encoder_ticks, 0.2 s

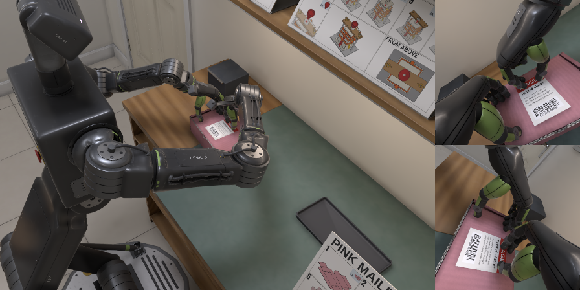R joints 74 17 -87 77 86 -48 -18, 515 55 885, 0 0 -100, 28 96 0, 21, tips 15 28 125, 24 64 126, 6 65 126, -10 40 66, -22 39 60. L joints 28 32 -37 116 24 -82 48, 476 125 885, 1 -17 -99, -100 3 -2, 57, tips 15 -10 124, 21 -84 126, 4 -81 124, -12 -83 122, -27 -86 109. Torso joints 442. Base. Camera -70 -857 1893, 35 60 -72, 86 -51 -1
2887,2240,1053,2919,3028,1497,1843,21,15,28,125,24,64,126,6,65,126,-10,40,66,-22,39,60,2368,2406,1622,3372,2319,1112,2597,57,15,-10,124,21,-84,126,4,-81,124,-12,-83,122,-27,-86,109,442,0,0,2048

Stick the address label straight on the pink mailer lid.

2883,2237,1050,2909,3030,1494,1837,26,15,28,126,24,69,126,6,69,127,-10,40,66,-21,40,59,2359,2406,1617,3359,2313,1124,2596,58,15,-10,124,21,-84,126,4,-83,126,-12,-84,122,-27,-86,109,441,0,0,2048
